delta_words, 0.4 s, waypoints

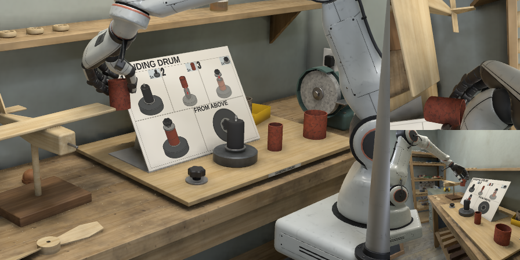R -191 406 1604, 29 77 57, -92 7 37, 43, tips 21 36 176, 31 102 178, 6 98 177, -18 96 173, -39 98 155. Base. Camera 660, 0 31 95, 100 0 0

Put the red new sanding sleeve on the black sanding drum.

R right 151 up 13 away 26 tipaway 4 cw 18 tipright 2 close 15t502522494i498483496m500495499r500500500l500500500 B500500500
